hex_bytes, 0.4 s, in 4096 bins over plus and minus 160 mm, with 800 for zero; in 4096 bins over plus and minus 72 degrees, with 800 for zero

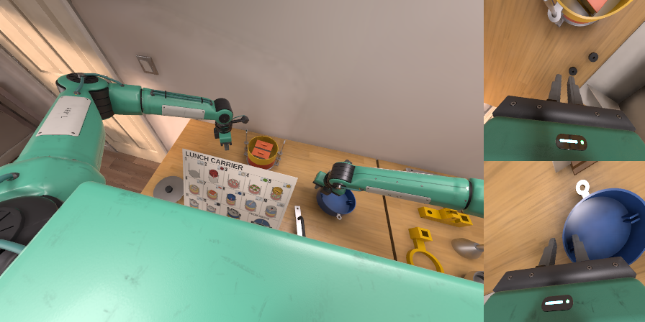R 364 691 292, 11 98 17, 84 0 -55, 32. L -73 608 473, 0 100 0, 13 0 -99, 13. Base. Camera 740, 0 84 54, 100 0 0

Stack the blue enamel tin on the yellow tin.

7DE8028A1800800800B60800800800800800800E24800800800
